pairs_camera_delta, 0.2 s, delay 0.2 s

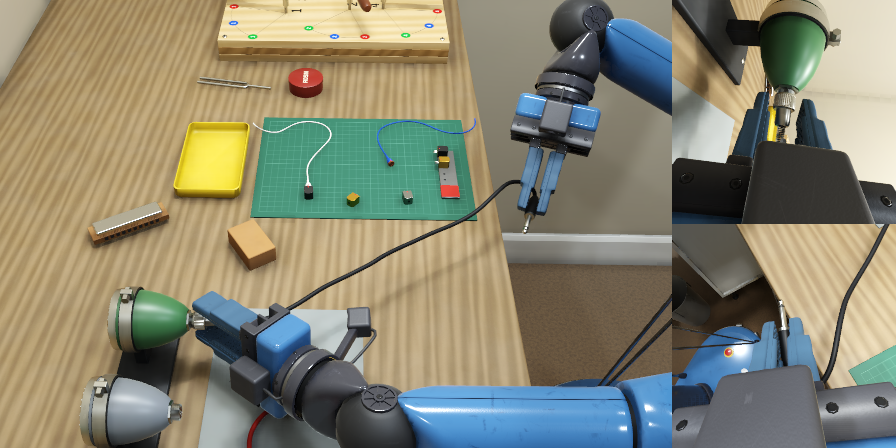R 237 -26 926, -28 96 -6, -93 -25 25, 11. L -131 100 808, -75 -36 55, 1 -84 -54, 28. Base. Camera 709, 0 -72 -70

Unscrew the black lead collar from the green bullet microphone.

R: position x=+0 y=+0 z=+0 rotation rx=+0.0 ry=+0.1 rz=+0.0 grip=-11 | L: position x=+0 y=+0 z=+1 rotation rx=-13.7 ry=-0.1 rz=+0.4 grip=-1 | base forward=+0 left=+0 turn_left=+0.1
